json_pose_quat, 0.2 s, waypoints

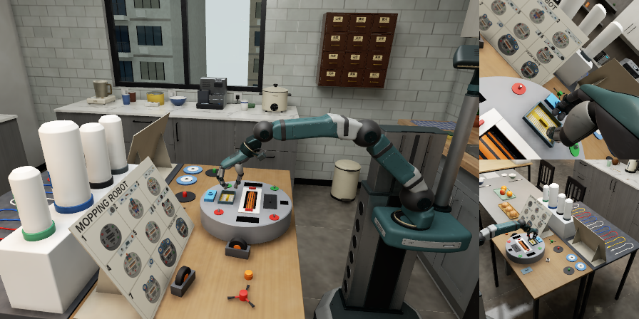R 119 -705 992, 0 0 -100, 6 -100 0, 22, tips 15 28 124, 24 65 125, 7 66 125. Base. Camera 1116 -606 1495, -93 -6 -37, -8 100 2
{"arm": {"position": [0.119, -0.705, 0.992], "rotation": [0.002, 1.000, 0.030, 0.001], "gripper": 0.022, "thumb": [0.015, 0.028, 0.124], "index": [0.024, 0.065, 0.125], "middle": [0.007, 0.066, 0.125]}, "base": [0.000, 0.000, 0.000]}

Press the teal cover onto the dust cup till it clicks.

{"arm": {"index": [0.023, 0.065, 0.125]}, "base": [-0.035, -0.001, 0.039]}
